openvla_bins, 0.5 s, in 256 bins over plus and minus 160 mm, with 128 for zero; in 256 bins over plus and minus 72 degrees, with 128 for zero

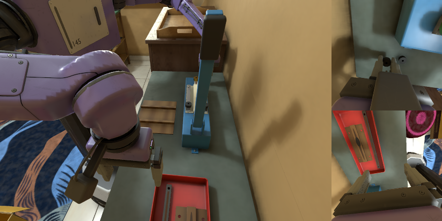R -67 130 349, 4 74 67, -99 -5 11, 94. L 211 -172 895, 4 74 67, -99 -5 11, 24. Base. Camera 524, -4 -74 -67

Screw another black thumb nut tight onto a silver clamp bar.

128 128 128 128 128 128 255 123 95 82 125 73 77 50 128 128 128
